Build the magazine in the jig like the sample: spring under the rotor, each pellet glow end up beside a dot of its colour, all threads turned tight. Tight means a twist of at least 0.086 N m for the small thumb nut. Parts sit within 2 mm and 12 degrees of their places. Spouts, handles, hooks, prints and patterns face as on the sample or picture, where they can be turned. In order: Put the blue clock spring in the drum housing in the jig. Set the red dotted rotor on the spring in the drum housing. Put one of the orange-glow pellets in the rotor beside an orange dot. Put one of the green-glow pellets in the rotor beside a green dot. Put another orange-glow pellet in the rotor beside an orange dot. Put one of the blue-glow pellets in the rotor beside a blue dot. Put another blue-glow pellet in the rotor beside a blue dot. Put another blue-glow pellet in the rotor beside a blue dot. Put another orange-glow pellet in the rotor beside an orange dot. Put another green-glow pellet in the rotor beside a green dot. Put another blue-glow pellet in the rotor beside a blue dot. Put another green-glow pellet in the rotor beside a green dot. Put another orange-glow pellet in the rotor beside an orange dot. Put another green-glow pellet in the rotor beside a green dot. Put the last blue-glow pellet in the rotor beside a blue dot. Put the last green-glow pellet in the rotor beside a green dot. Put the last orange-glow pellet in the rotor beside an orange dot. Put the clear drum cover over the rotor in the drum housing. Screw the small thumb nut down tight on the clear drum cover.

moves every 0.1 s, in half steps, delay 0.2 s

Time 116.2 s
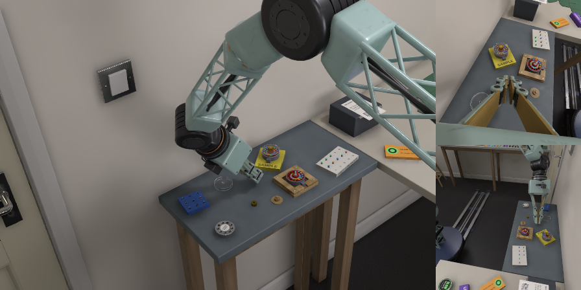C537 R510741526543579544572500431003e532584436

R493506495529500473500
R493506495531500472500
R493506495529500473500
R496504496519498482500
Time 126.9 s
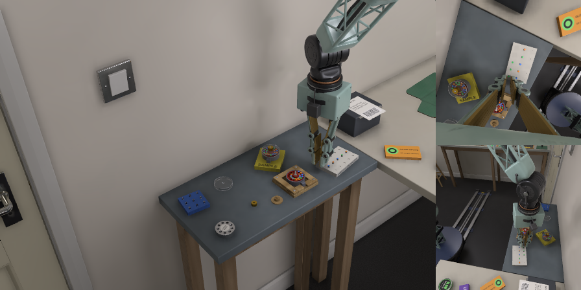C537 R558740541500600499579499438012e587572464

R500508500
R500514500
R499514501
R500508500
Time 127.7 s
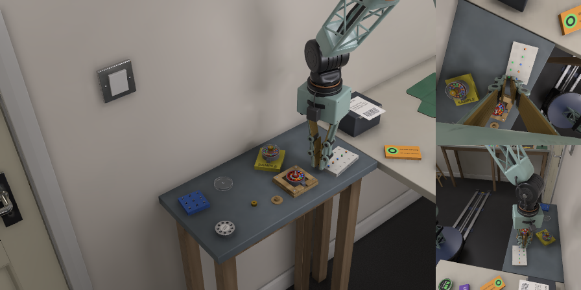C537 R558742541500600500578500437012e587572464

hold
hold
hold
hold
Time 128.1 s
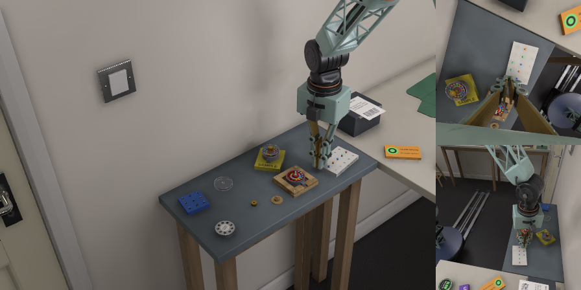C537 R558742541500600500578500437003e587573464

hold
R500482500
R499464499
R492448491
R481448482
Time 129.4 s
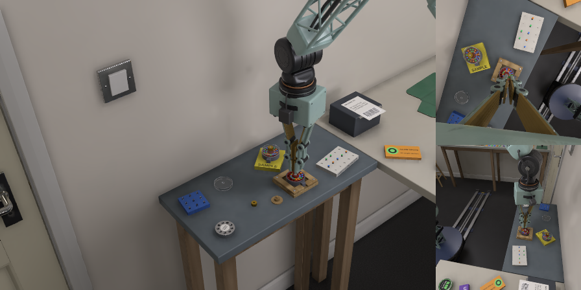C537 R537731522501600501578500437003e575560450

R499524501
R501514501
R500506500
R500504500
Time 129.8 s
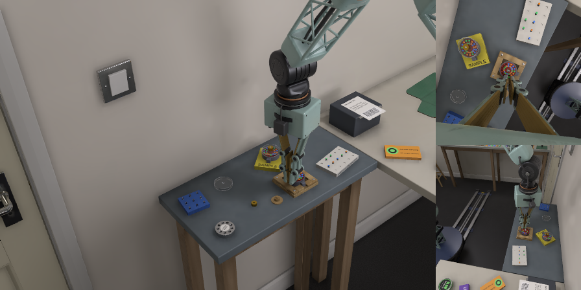C537 R535737520500600499578499437003e572564452

hold
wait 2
R500502500500500500510
R500502500500500500506
R500500500
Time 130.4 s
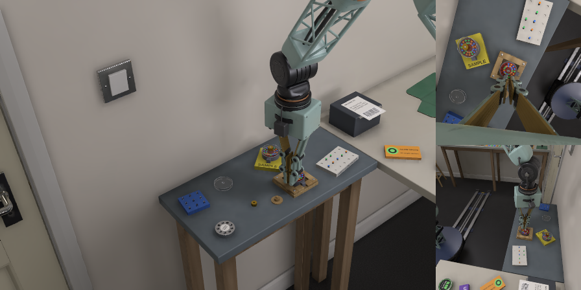C537 R535738520500600500578500437003e572564452

hold
hold
hold
R500486500
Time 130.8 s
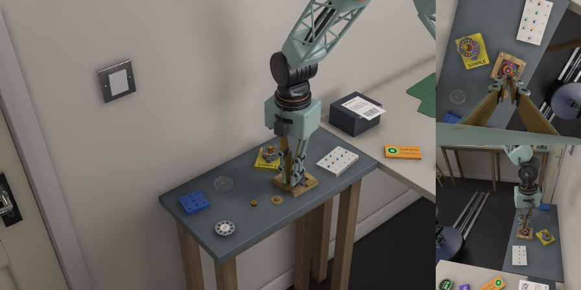C537 R535738520500600500578500437012e572564452

R504470502500504500500
R519462512500506500500
R537466526500508500500
R562478541500510500500
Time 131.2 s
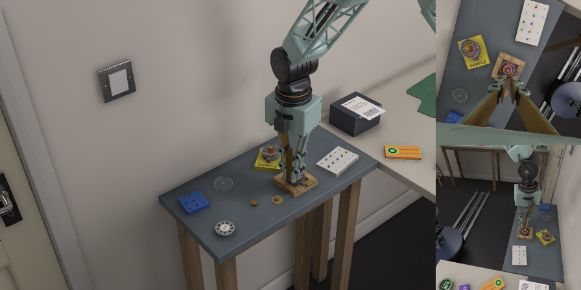C537 R536734520500600500577500436012e573562451

R579488550500510500500
R584502556500510500500
R577512551500510500500
R561526539500508500500
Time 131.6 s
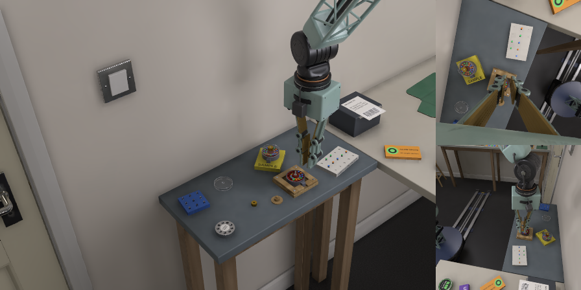C537 R550729530500600500572500431012e582560453

R541538527501508499500
R519542512503508497500
R506538503
R499522499501502499500
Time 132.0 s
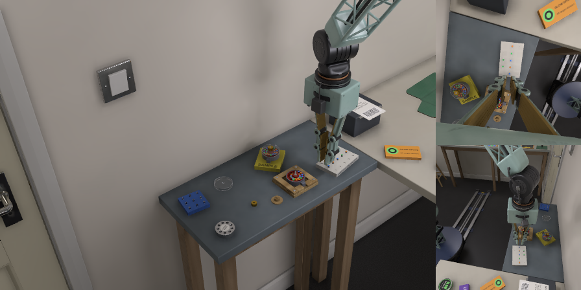C537 R562736537499600499568500426012e590565460

hold
hold
hold
R500508500
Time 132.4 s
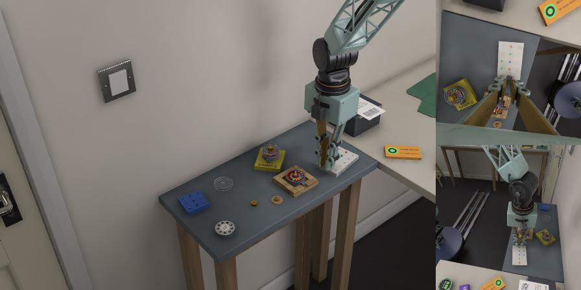C537 R562740537500600500566500425012e589568462

R500512500
R499514501
R500508500
hold
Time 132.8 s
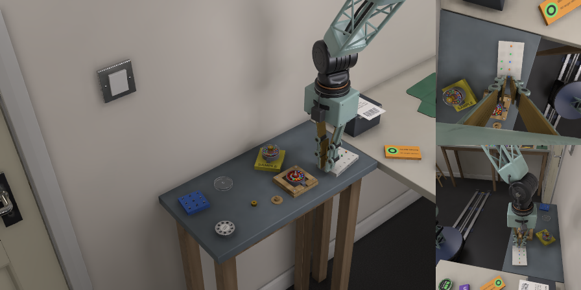C537 R562741537500600500566500425012e589569463

R500500500500500500488
R500500500
hold
hold
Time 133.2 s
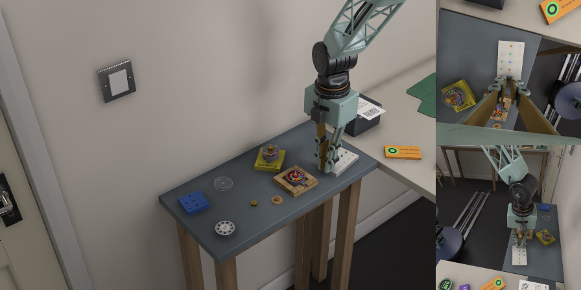C537 R562742537500600500566500425012e589569463

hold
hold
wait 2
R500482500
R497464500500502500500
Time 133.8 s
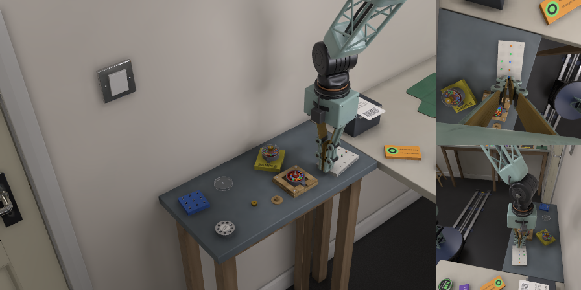C537 R562742537500600500566500425003e589569463

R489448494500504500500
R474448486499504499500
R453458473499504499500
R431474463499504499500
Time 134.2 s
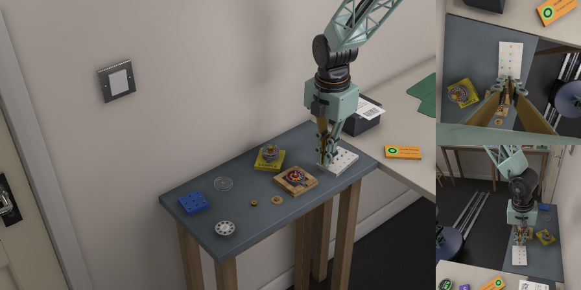C537 R561735537499600501565501424003e589565460

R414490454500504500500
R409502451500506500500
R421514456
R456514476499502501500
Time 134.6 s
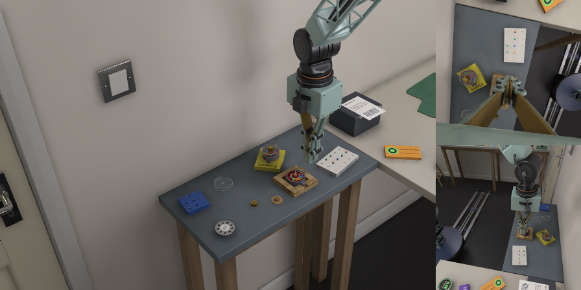C537 R547729529500600501563500422000e581560453

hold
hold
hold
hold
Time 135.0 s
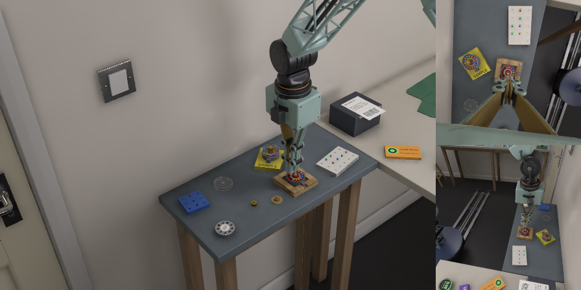C537 R536731523501600501561500421000e574561451

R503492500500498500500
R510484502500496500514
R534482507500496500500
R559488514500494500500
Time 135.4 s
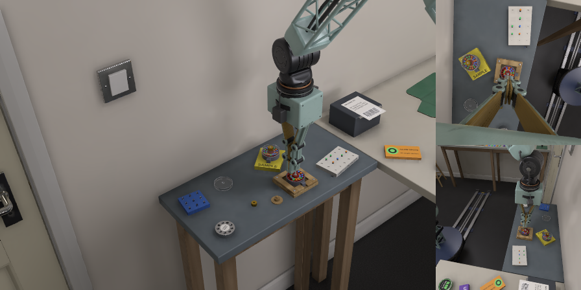C537 R537730524500600500561500421000e575561451

R577494519500492500500
R587498520500494500500
R581512517499494499500
R567526514499492499500
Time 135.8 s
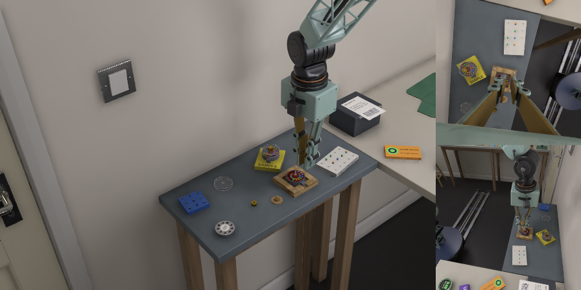C537 R548728526500600501565501424014e582557451

R543540512499492499500
R525548507501494499500
R511546503501496499500
R504536499501496499500
